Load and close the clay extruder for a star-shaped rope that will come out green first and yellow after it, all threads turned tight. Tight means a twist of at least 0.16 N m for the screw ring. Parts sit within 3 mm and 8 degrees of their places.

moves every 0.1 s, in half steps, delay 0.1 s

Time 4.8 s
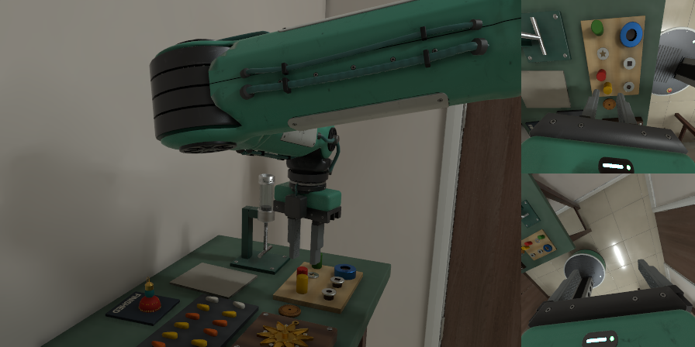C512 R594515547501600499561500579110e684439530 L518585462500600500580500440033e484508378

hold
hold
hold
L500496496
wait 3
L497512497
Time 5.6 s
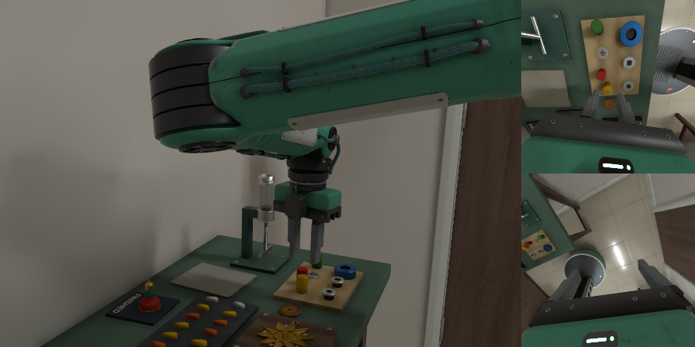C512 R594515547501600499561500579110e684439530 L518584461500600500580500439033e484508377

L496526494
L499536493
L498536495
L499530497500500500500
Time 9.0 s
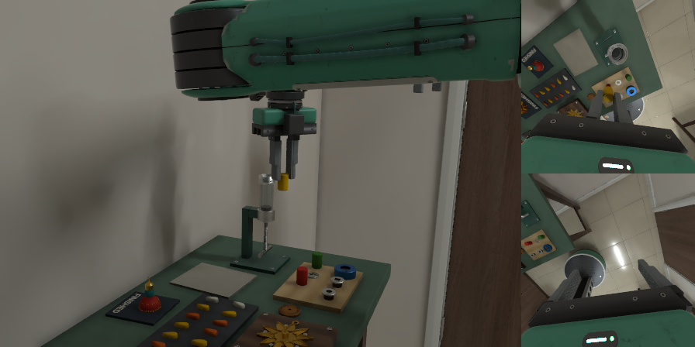C512 R594515547501600499561500579110e684439530 L508551483501600500588499548020e488495391

L480468544501468503500
L485482537502476501500
L491494522500488500500
L495496507500496500500
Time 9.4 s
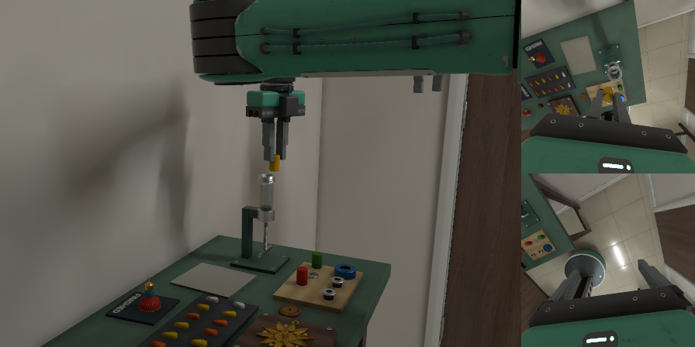C512 R594515548501600499561500579110e684439530 L504545492500600500575500567020e492492399

hold
hold
hold
hold
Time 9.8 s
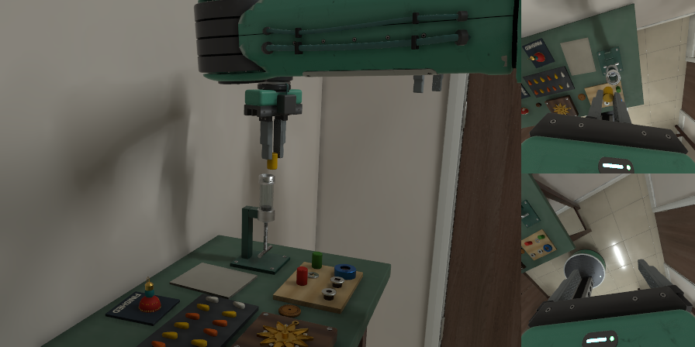C512 R594515547501600499561500579110e684439530 L503545493500600500573500568020e492492400

L501500498
hold
hold
hold
L494504510
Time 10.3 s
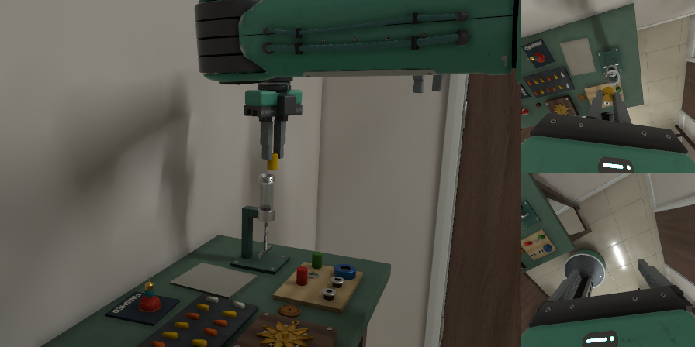C512 R594515547501600499561500579110e684439530 L503545493500600500573500568020e492492401

L488512525
L488518523
L494520515
L497520503
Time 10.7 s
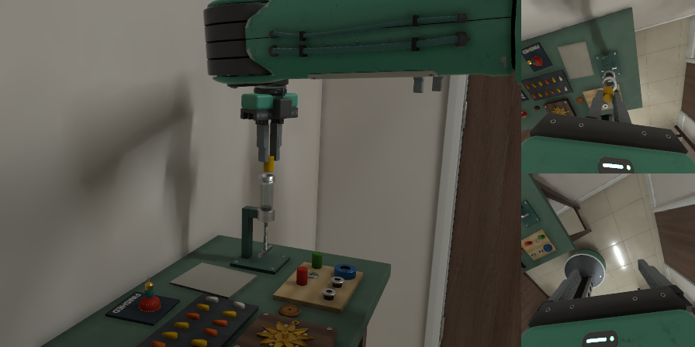C512 R594515547501600499561500579110e684439530 L501548497500600499573500568020e495493404

L499520497
L502518496
L502516496
L501510498
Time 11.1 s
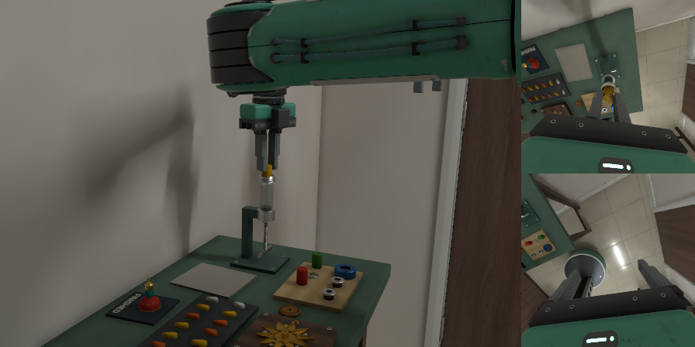C512 R594515547501600499561500579110e684439530 L501552498500600500573500568020e495495405

hold
hold
hold
hold
L502498496500500500520
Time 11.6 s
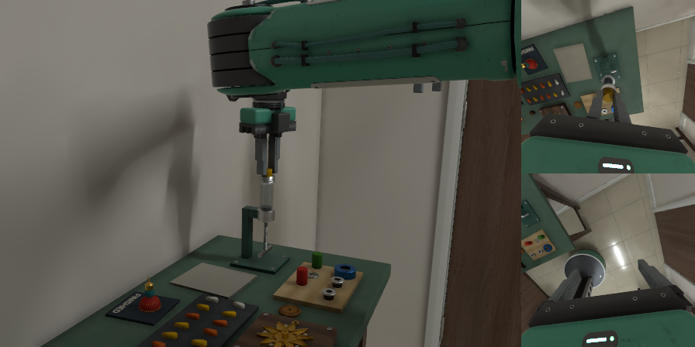C512 R594515547501600499561500579110e684439530 L501554498500600500573500568020e496496405

hold
hold
hold
hold
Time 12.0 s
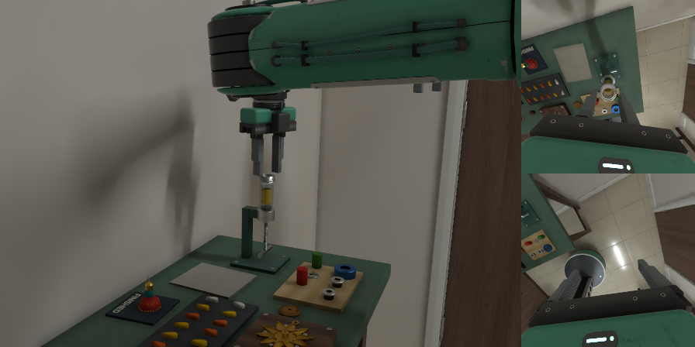C512 R594515547501600499561500579110e684439530 L501554498500600500573500568040e496496405

hold
hold
L514482493502490501493
L528468485502482501500
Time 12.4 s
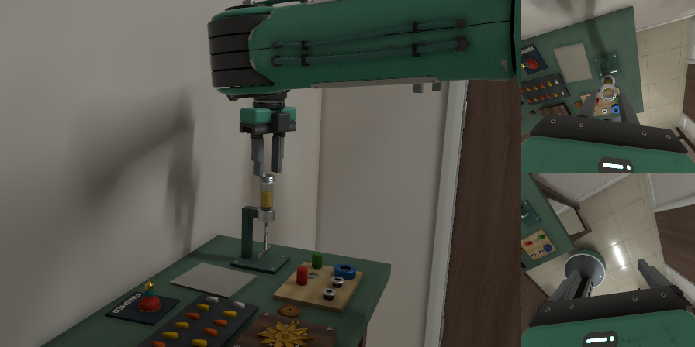C512 R594515547501600499561500579110e684439530 L501554498500600500573500568039e496496405

L542476481500474500500
L550500477500468500500
L549522481500466500500
L542534482500466500500
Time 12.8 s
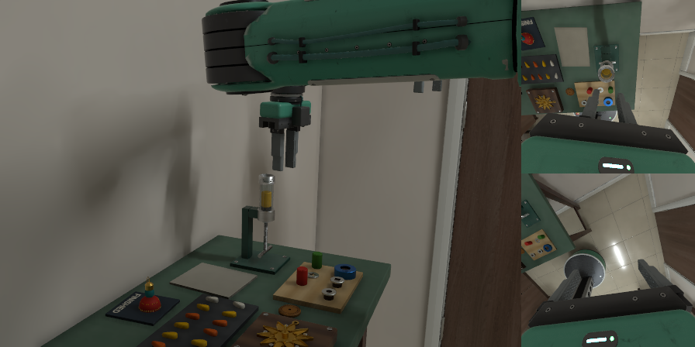C512 R594515547501600499561500579110e684439530 L510551495499600500557500582033e494495403

L535538484501466498500e502520501
L529540486501466498500
L527542487500466500500
L527546487500466500500
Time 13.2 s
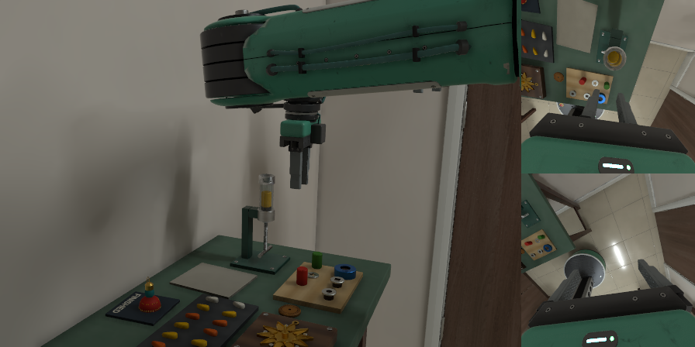C512 R594515547501600499561500579110e684439530 L517560492500600500535500594033e494499402

L523548490500468500500
L522550489500468500500
L523556490500466500500
L522562489500468500500
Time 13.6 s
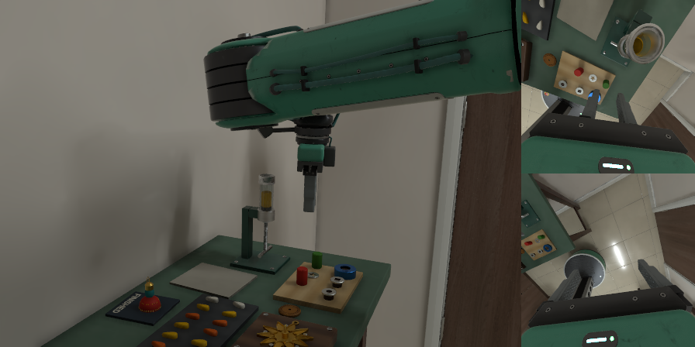C512 R594515547501600499561500579110e684439530 L523571491500600500511500599033e495505402

L519568490500476500500
L514568493500486500500
L509552495500494500500
L504534495
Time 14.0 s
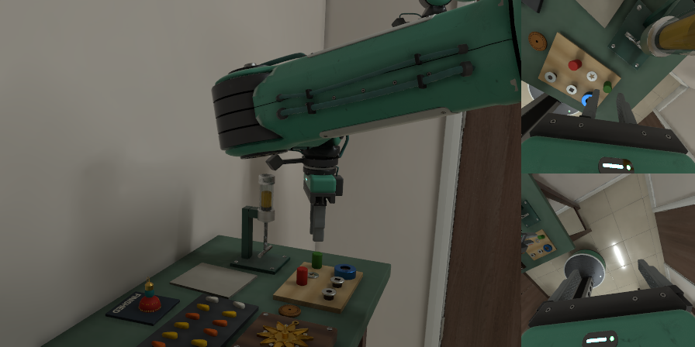C512 R594515547501600499561500579110e684439530 L526585489500600499495501600033e498514402

L502516496
hold
hold
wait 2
L502512496
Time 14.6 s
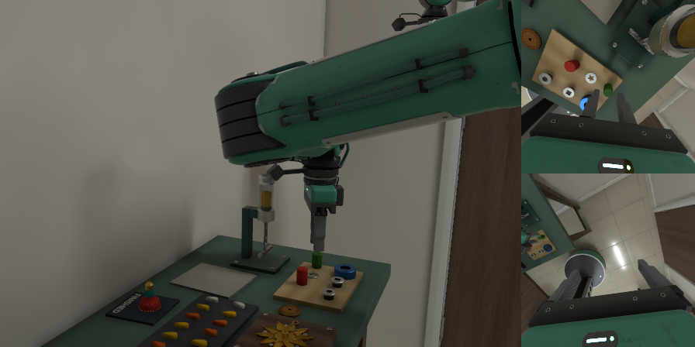C512 R594515547501600499561500579110e684439530 L526589489500600500495500600033e498516402

L503526497
L503528497
L501522498
L499512497
